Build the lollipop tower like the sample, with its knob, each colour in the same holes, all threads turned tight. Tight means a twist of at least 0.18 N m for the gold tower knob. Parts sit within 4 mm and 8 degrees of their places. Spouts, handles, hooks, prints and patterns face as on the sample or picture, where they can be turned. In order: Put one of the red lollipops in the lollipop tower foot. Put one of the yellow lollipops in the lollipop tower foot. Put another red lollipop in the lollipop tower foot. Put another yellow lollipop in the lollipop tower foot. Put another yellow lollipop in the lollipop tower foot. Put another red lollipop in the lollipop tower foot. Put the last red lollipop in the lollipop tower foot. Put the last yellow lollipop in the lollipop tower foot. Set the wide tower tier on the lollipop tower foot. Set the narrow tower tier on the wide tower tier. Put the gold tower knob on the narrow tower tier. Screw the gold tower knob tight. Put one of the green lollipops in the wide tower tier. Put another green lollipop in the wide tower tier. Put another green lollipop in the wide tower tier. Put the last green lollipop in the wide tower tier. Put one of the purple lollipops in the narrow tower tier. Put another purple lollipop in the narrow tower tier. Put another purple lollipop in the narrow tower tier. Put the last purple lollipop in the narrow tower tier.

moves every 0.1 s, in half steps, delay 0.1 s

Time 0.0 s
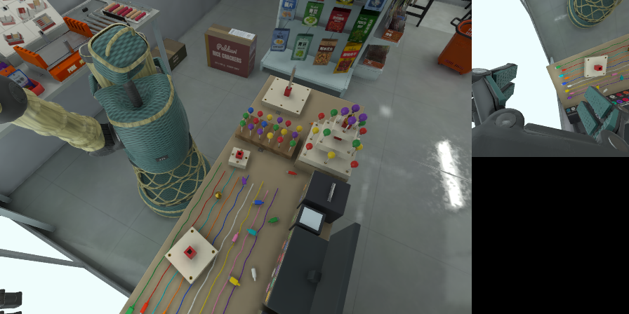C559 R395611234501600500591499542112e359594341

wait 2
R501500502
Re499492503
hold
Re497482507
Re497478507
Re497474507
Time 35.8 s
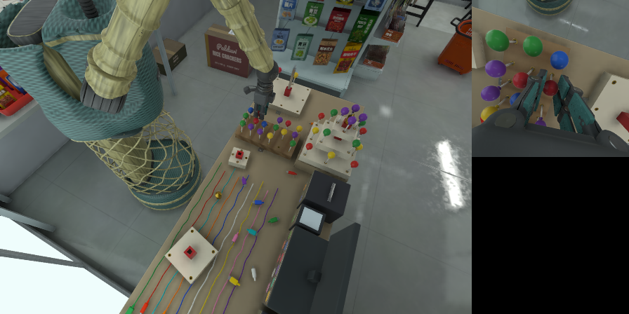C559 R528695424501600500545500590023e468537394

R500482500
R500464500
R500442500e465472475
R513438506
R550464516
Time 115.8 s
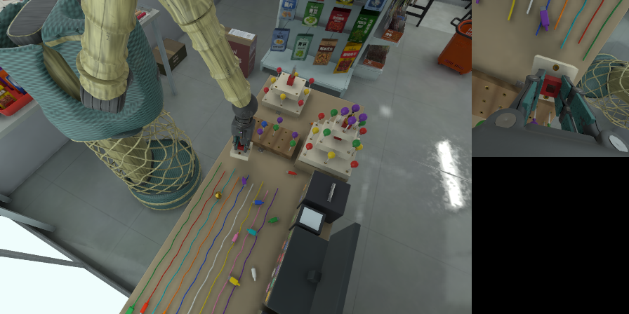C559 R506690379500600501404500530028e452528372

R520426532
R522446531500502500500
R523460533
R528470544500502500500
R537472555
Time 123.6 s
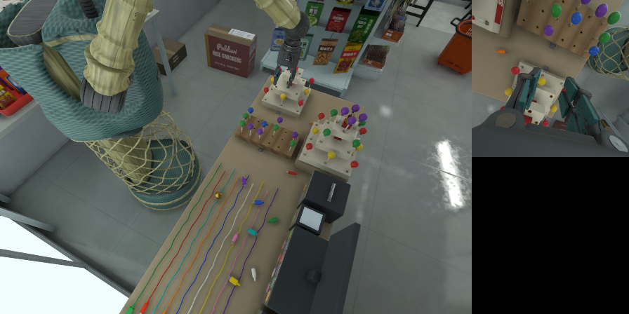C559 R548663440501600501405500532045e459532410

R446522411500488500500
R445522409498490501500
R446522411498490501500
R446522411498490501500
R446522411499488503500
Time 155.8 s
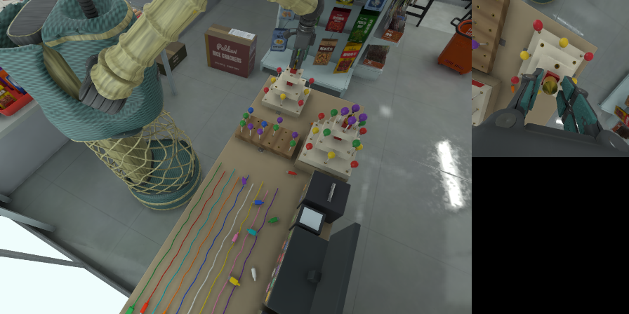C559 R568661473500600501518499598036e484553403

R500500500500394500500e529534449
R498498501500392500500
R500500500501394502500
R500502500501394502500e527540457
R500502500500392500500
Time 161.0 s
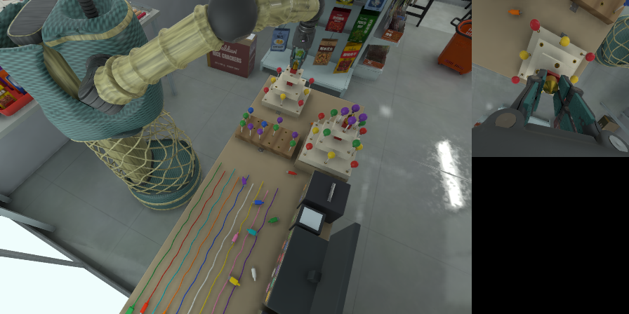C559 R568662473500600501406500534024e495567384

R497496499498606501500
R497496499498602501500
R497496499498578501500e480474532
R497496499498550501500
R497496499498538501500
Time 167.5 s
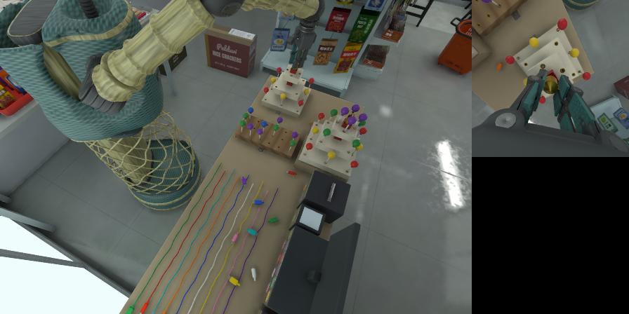C559 R568662473500600502484498599024e489558394

R497496499498574501500
R497496499498548501500
R497496499498536501500
R497496499498534501500
R497496499498534501500
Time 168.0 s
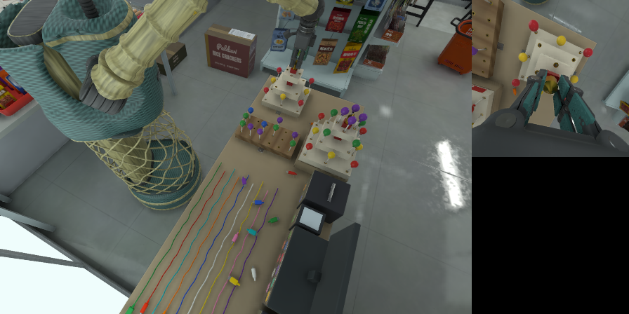C559 R568662472500600502538498592024e484553403

R497496499498538501500e491492522
R496496500498562501500
R496496500497588502500e477482550
R496496500497598502500
R496496500498600501500
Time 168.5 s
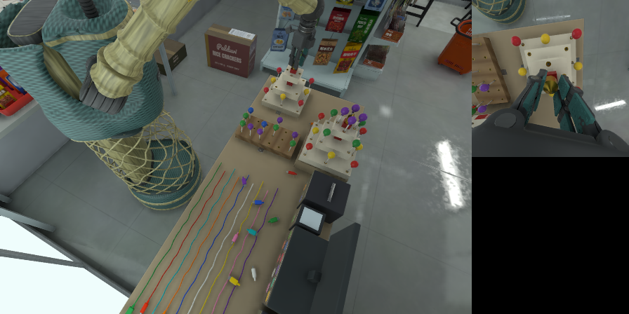C559 R568662472500600501583499556024e480549411

R496496500498600501500
R496496500498594501500e472492560
R496496500498560501500
hold
R496494500499504503500
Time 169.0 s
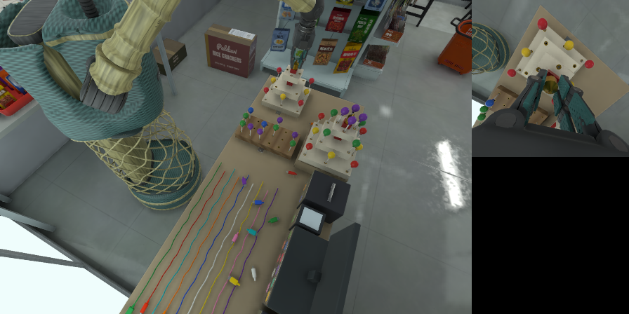C559 R568662472501600501599499488024e473547425

hold
hold
R496494500499532503500
R496494500499562503500
R496494500498572501500
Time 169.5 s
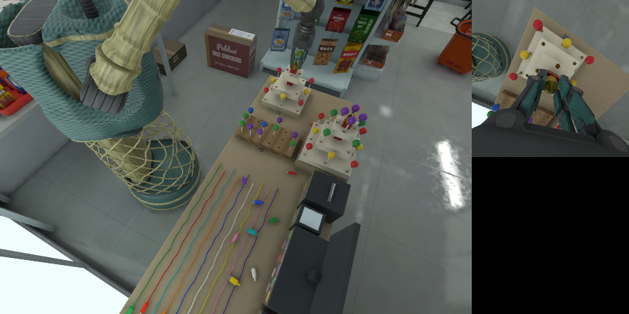C559 R568662472500600501596500472024e472547427

R496494500498568501500
R496494500498544501500e488500526
hold
R496494500
hold
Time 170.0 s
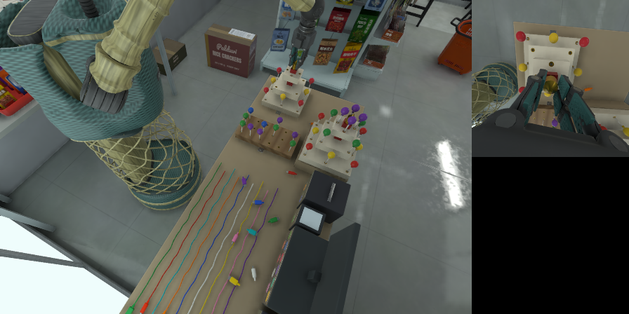C559 R568662472500600501578501437024e469547436

R496494500500504500500
R496494500500514500500
R496494500500522500500e497500502
R496494500500518500500
hold
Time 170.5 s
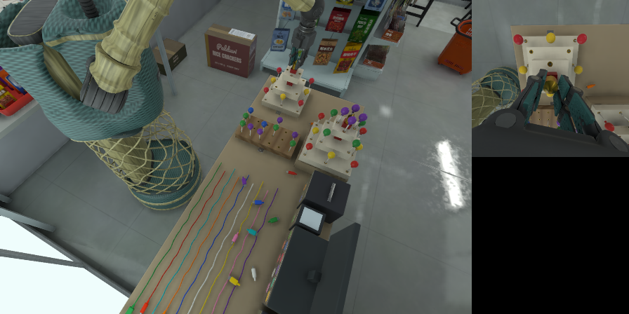C559 R568662472500600501571501429024e469547436

hold
R498498501
hold
hold
hold
R498498501500500500512
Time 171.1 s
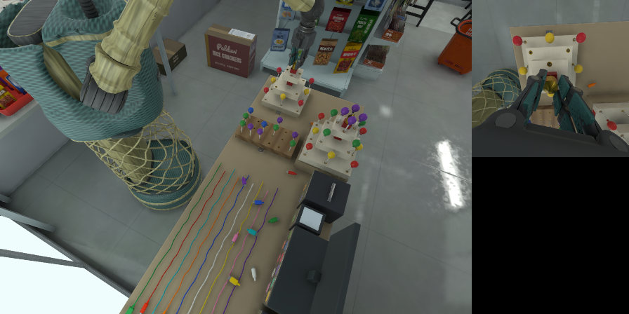C559 R568662472500600501570501428024e469547436

R498496501
R498494501
hold
R500500500500498500500
R500500500500464500500
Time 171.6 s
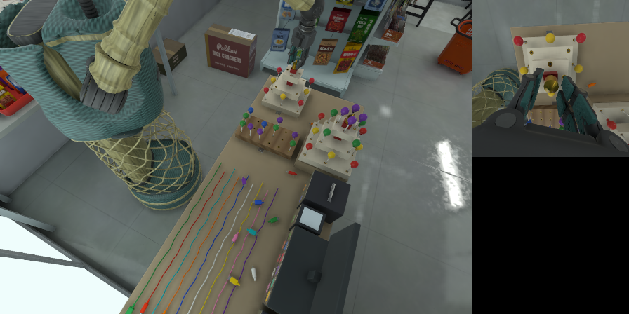C559 R568661473500600501570501428036e468547436

R499500498500420500500
R499500498500398500500e531500433
R501500497500394500500
R502498499500394500500
R499500503500392500500e533514432
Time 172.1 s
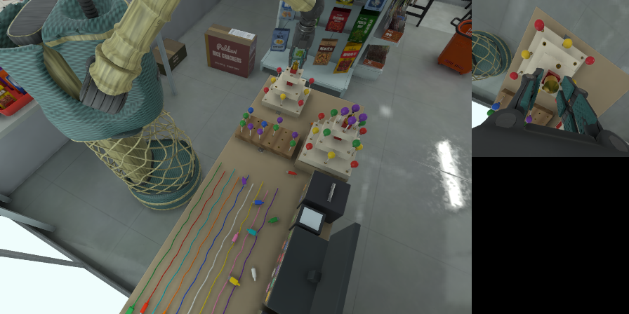C559 R568661472500600501599500490036e474547424

R498500501501392502500
R501500497501394502500
R500500500500394500500e532522438
R499500503502392499500
R500500500501394502500
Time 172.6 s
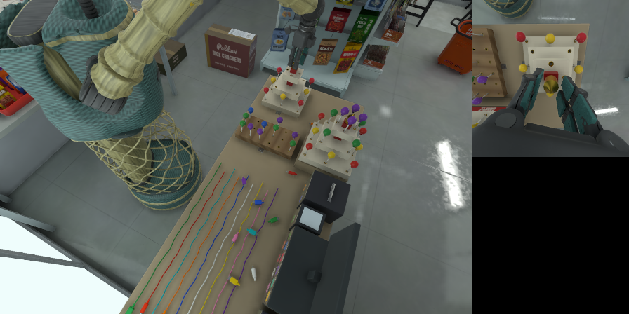C559 R568661473500600500561500579036e482551406

R502500499500394500500e530532446
R500502500500392500500
R498500501500392500500
R498500501501394502500e528538454
R498500501501394502500
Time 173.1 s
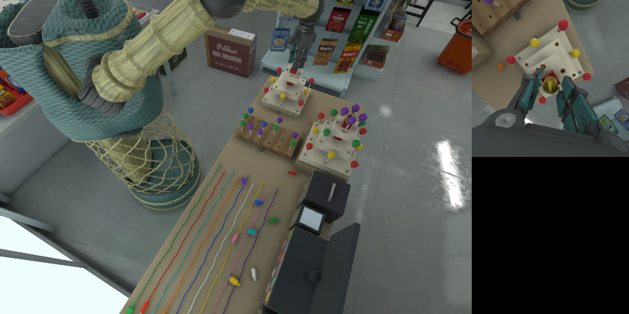C559 R568661472500600500465500594036e490560392

R502502499500394500500e524540459
R500500500500394500500
R498500501500392500500
R500500500500392500500e522540467
R500500500501394502500
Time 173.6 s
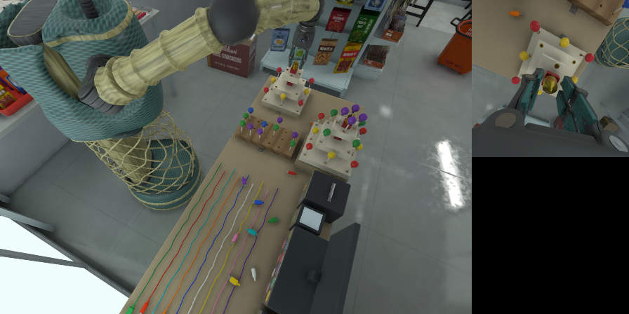C559 R568661472500600500402500520036e496570382

R500502500501394502500
R498502501500392500500e517538478
R499498503502392499500
R500500500500392500500e515538479
R500500500500396500500
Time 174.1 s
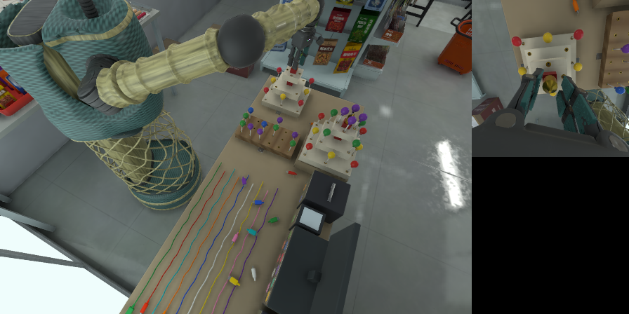C559 R568661473500600501431500427036e501580375

R498502501500430500500
R498500501500472500500
hold
R500498500500500500485
hold
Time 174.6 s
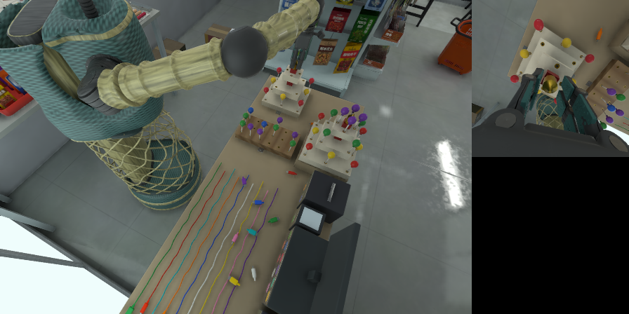C559 R568661472500600501477501403036e503585373

hold
hold
hold
hold
R500500500500544500500e496490505
R500500500500588500500
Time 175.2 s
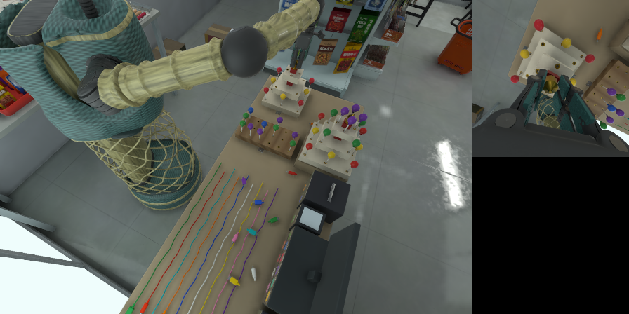C559 R568661473500600501473501404024e503585373

R500500500500606500500e486468516
R500500500500610500500
R500500500500610500500e485464521
R500500500498610501500
R500500500498610501500e483464525
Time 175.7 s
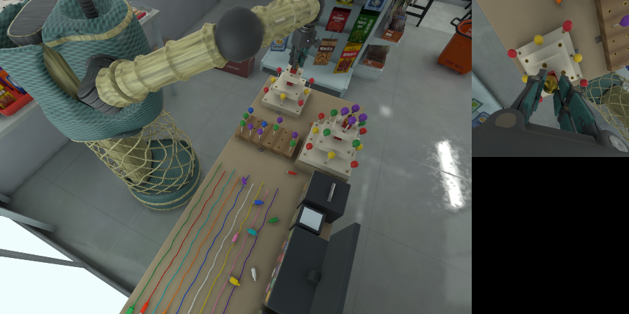C559 R568661473500600501404500471024e499576377

R500498500498610501500
R500498500498610501500e480462532
R500498500498610501500
R498498501498610501500e477462538
R498498501497610499500
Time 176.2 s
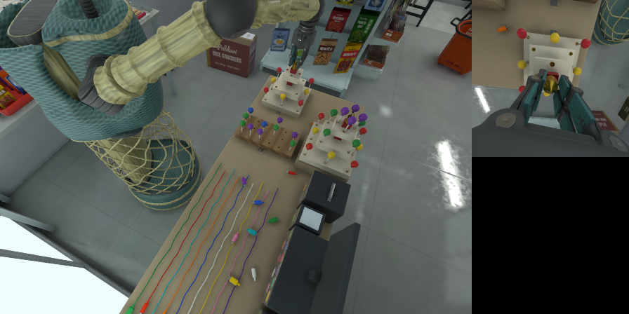C559 R568661473500600502426499568024e494566385

R498498501498608501500e474462545
R498498501498608501500
R497498499498610501500e473466550
R498498501498610501500
R498498501498610501500e470470557
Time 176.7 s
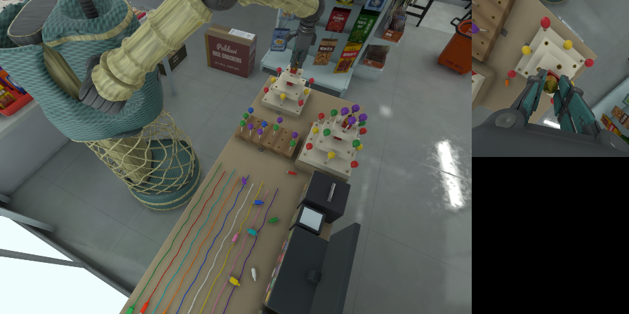C559 R568662473500600502521498598024e487556397

R498498501497610499500
R498496501496610500500e469474564
R498496501497608502500
R498496501498608501500
R498496501498604501500
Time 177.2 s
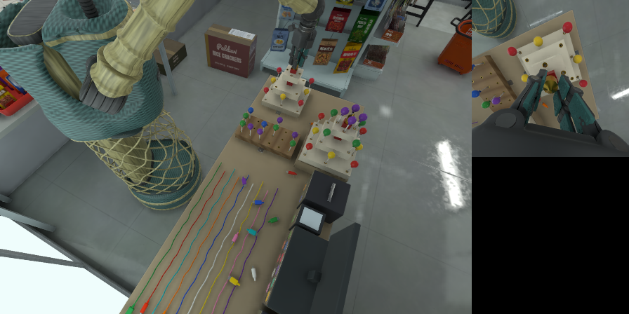C559 R568662472500600501595500532024e479549413

R498496501497568499500
R498496501497526499500
R499500498500500500500
hold
hold
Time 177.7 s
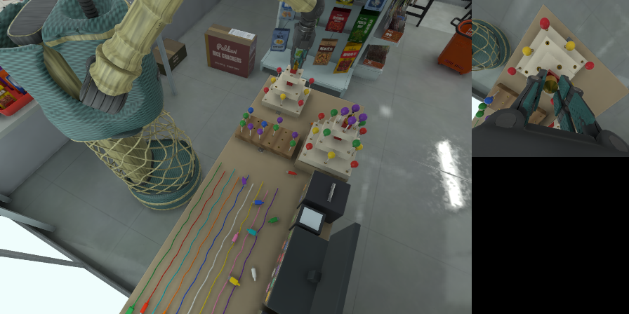C559 R568662472500600501600500493024e474547423

hold
hold
R500500500500498500490
R500500500500502500500
R500500500500508500500
R500500500500512500500
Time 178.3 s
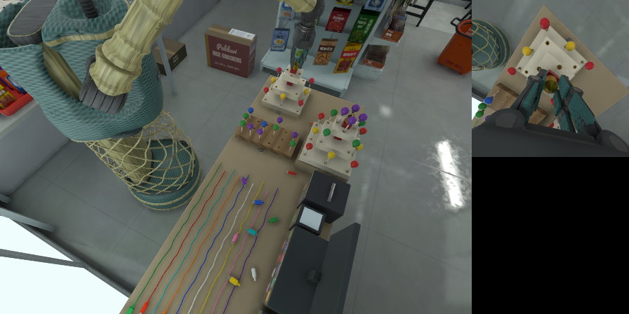C559 R568662472500600501600500492024e475547423

R500500500500512500500
R500500500500510500500
hold
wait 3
R500500500500502500513
hold
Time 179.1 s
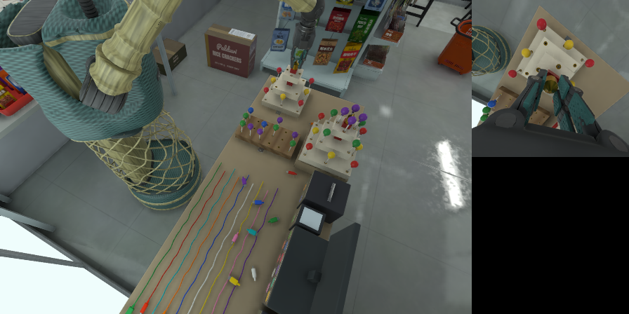C559 R568662472500600501599500486024e474547424

hold
hold
hold
hold
R498492501
R498478501
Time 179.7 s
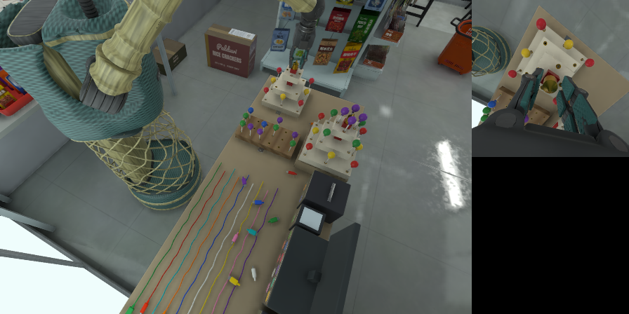C559 R568662472500600501599500485037e474547424

R499464498
R499454498
R495456489500502500500
R491468470500504500500
R487482456500504500497e485478469
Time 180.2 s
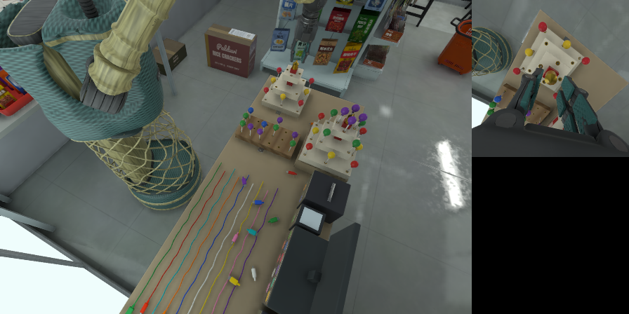C559 R568653471500600501599500485037e470543423

R484492451500506500497e486478466
R484502451500506500500
R484510451498506501500
R480520446498508501500
R477534434500510500500
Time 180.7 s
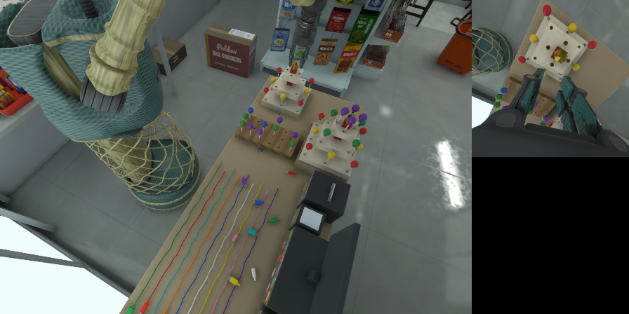C559 R563651459500600501598500479034e466538416

R474542422500510500500
R472548414500510500500e498492456
R470550415498510501500e499494453
R471550412498510501500e501496460
R469550413500510500500
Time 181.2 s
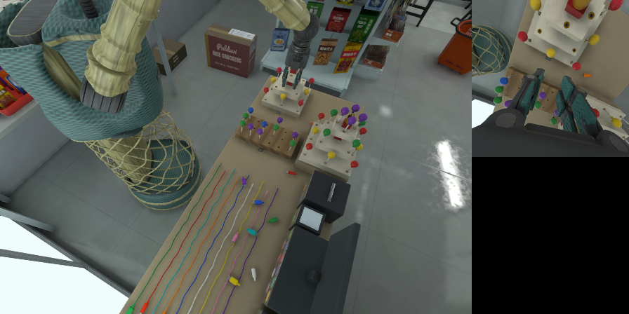C559 R556663438500600501595500470034e465535405

R469550413500512500500
R470550415498512501500
R473548415498510501500e508504460
R474544424500510500500
R478538436500508500500
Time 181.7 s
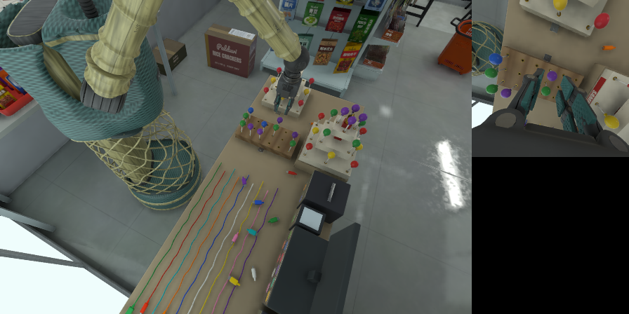C559 R548677414500600501592500461034e465535395

R485532457498504501500
R494524483498502501500
R498518497
hold
R500502500
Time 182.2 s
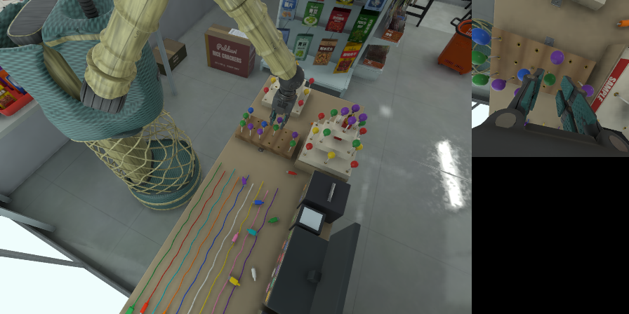C559 R545685404500600501590501457034e468537390

hold
hold
R498500501
hold
R498504501
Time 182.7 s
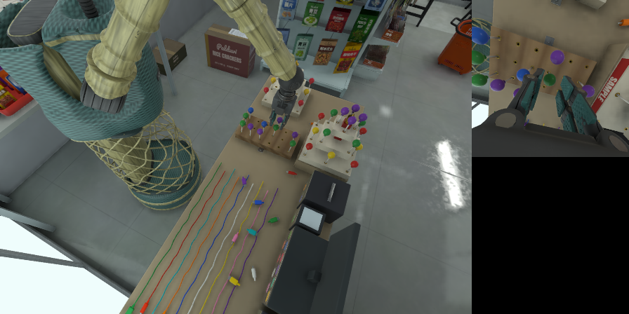C559 R545686404500600501590501457034e468537390

R497514502499502498500
R497526502
R497534502
R498532501
R500524500
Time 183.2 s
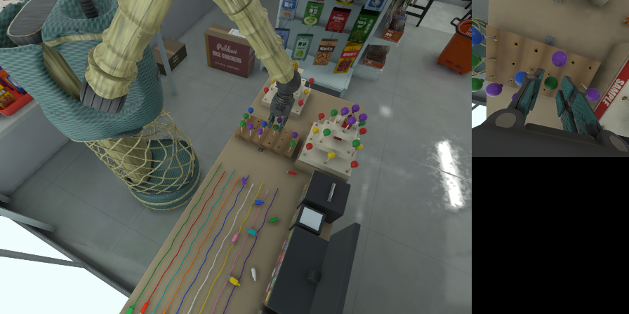C559 R544691404500600500590500456034e471539392

R500514500
R498508501
hold
hold
R500500500500502500487
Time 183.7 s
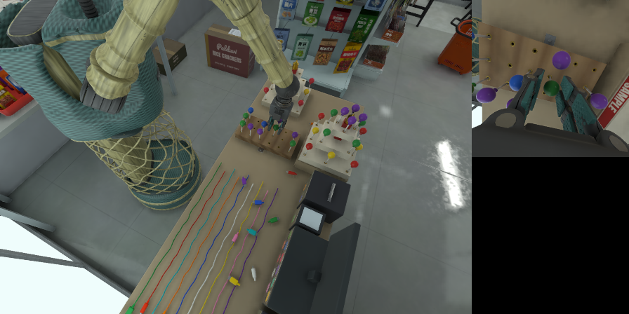C559 R544695404500600500590500456034e473541393

hold
hold
hold
R498496501e497498495
R498484501500500500496e491492494
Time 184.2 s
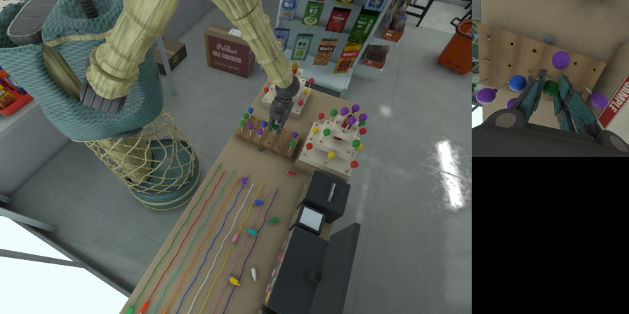C559 R544695404500600500589500455024e473541393

R500470500e482484495
R500450500e471474495
R499432503e459466495
R501418513500496500500e454464498
R503418524500494500500e455466500
